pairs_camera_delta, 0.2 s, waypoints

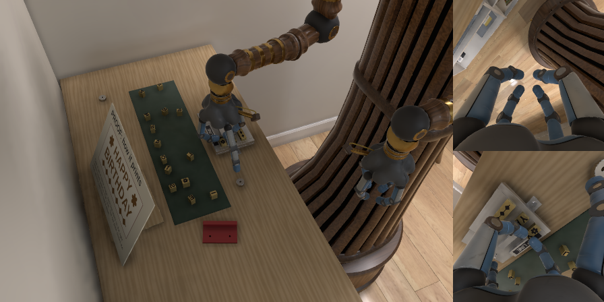R -17 -41 1309, -1 62 78, -93 28 -23, 11, tips 0 -15 163, 133 0 166, 0 15 164, -133 0 166. L 416 113 1156, -1 63 78, -41 -71 57, 34, tips 0 27 179, 27 0 179, 0 -27 178, -27 0 179. Base. Camera 1844, 0 -63 -78

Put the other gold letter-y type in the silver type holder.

R: position x=+1 y=+1 z=+0 rotation rx=-0.1 ry=+0.0 rz=+0.0 grip=-11 thumb thumb_x=+0 thumb_y=+2 thumb_z=-2 index index_x=+2 index_y=+0 index_z=-2 middle middle_x=+0 middle_y=-6 middle_z=-4 ring ring_x=-2 ring_y=+0 ring_z=-2 | L: position x=+0 y=+0 z=+0 grip=+1 thumb thumb_x=+0 thumb_y=+0 thumb_z=+0 index index_x=+0 index_y=+0 index_z=+0 middle middle_x=+0 middle_y=-1 middle_z=+0 ring ring_x=+0 ring_y=+0 ring_z=-1 | base forward=+0 left=+0 turn_left=+0.0
